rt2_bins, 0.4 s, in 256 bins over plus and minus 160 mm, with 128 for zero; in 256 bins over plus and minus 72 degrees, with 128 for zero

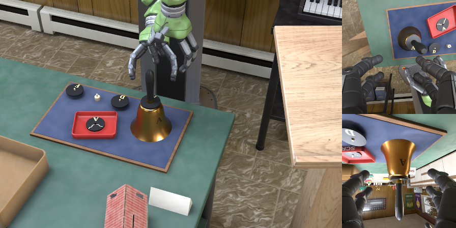R 500 -73 137, 82 -5 -58, 6 100 0, 108, tips 19 -62 146, 18 61 147, -18 62 146, -18 -62 147. L 599 -18 272, 0 0 -100, -47 -88 0, 60, tips 19 38 147, 18 -38 147, -18 -38 147, -18 38 147. Base. Camera 1614 -53 1065, -71 2 -70, 2 100 1

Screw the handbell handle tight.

0 121 129 133 128 128 128 36 128 128 128 128 128 128 128 128 128 128 128 128 141 162 129 128 128 129 135 128 128 128 128 128 128 128 128 128 128 128 128 128 128 128
